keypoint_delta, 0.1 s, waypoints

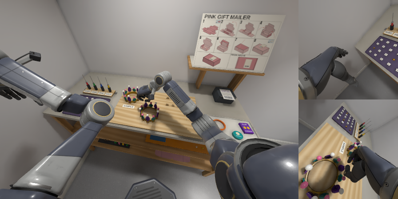R -32 492 473, 5 99 11, -94 1 35, 1, tips 18 34 107, 19 57 108, 7 43 74, -10 40 66, -21 39 60. L -509 311 313, 0 100 -1, 89 0 -45, 96, tips 15 12 123, 21 -106 124, 4 -106 125, -13 -107 122, -28 -104 102. Base. Camera 591, 0 71 70, 100 0 0

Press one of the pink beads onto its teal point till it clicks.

R490504497492501484501502481t500503500i500494500m500500499r500500499l500500499 L501500500 B500499500
